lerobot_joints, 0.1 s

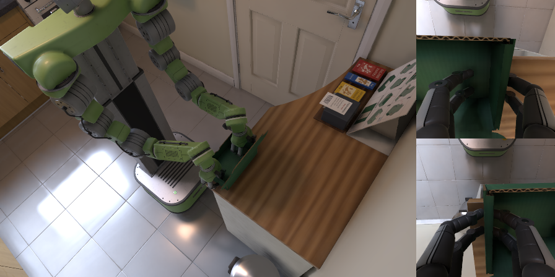R joints -19 -1 40 72 52 -136 -20, 499 -45 820, 6 5 -100, -1 100 4, 4, tips 18 -8 143, 18 12 143, -18 12 143, -18 -8 144. L joints -9 -8 50 67 126 134 48, 508 152 821, 7 7 -100, -1 100 7, 42, tips 19 29 147, 18 -29 146, -18 -29 146, -18 29 147. Torso joints 687. Base. Camera 903 -319 1962, -42 31 -85, 76 64 -14
{"right_j1.pos": -19.3, "right_j2.pos": -1.4, "right_j3.pos": 39.9, "right_j4.pos": 72.3, "right_j5.pos": 52.0, "right_j6.pos": -135.5, "right_j7.pos": -20.2, "right_grip.pos": 3, "right_thumb_x.pos": 18.4, "right_thumb_y.pos": -8.1, "right_thumb_z.pos": 143.5, "right_index_x.pos": 18.4, "right_index_y.pos": 12.0, "right_index_z.pos": 142.5, "right_middle_x.pos": -18.4, "right_middle_y.pos": 11.8, "right_middle_z.pos": 143.0, "right_ring_x.pos": -18.4, "right_ring_y.pos": -7.9, "right_ring_z.pos": 144.2, "left_j1.pos": -8.6, "left_j2.pos": -8.1, "left_j3.pos": 49.8, "left_j4.pos": 67.5, "left_j5.pos": 125.7, "left_j6.pos": 133.9, "left_j7.pos": 48.0, "left_grip.pos": 34, "left_thumb_x.pos": 18.8, "left_thumb_y.pos": 29.3, "left_thumb_z.pos": 146.8, "left_index_x.pos": 18.4, "left_index_y.pos": -29.1, "left_index_z.pos": 146.5, "left_middle_x.pos": -18.4, "left_middle_y.pos": -28.7, "left_middle_z.pos": 146.5, "left_ring_x.pos": -18.4, "left_ring_y.pos": 29.0, "left_ring_z.pos": 146.5, "t1.pos": 686.9, "forward.pos": 0.0, "left.pos": 0.0, "turn_left.pos": 0.0}

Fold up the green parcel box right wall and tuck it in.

{"right_j1.pos": -20.7, "right_j2.pos": -0.6, "right_j3.pos": 39.9, "right_j4.pos": 71.4, "right_j5.pos": 50.1, "right_j6.pos": -136.5, "right_j7.pos": -19.1, "right_grip.pos": 4, "right_thumb_x.pos": 18.4, "right_thumb_y.pos": -9.2, "right_thumb_z.pos": 143.0, "right_index_x.pos": 18.4, "right_index_y.pos": 13.4, "right_index_z.pos": 142.5, "right_middle_x.pos": -18.4, "right_middle_y.pos": 13.3, "right_middle_z.pos": 143.0, "right_ring_x.pos": -18.4, "right_ring_y.pos": -9.0, "right_ring_z.pos": 143.8, "left_j1.pos": -8.8, "left_j2.pos": -8.3, "left_j3.pos": 49.6, "left_j4.pos": 67.5, "left_j5.pos": 125.0, "left_j6.pos": 133.4, "left_j7.pos": 48.5, "left_grip.pos": 52, "left_thumb_x.pos": 18.4, "left_thumb_y.pos": 29.4, "left_thumb_z.pos": 146.9, "left_index_x.pos": 18.4, "left_index_y.pos": -52.7, "left_index_z.pos": 149.3, "left_middle_x.pos": -18.4, "left_middle_y.pos": -28.7, "left_middle_z.pos": 146.8, "left_ring_x.pos": -18.4, "left_ring_y.pos": 28.7, "left_ring_z.pos": 146.4, "t1.pos": 686.3, "forward.pos": 0.1, "left.pos": -0.2, "turn_left.pos": 0.0}
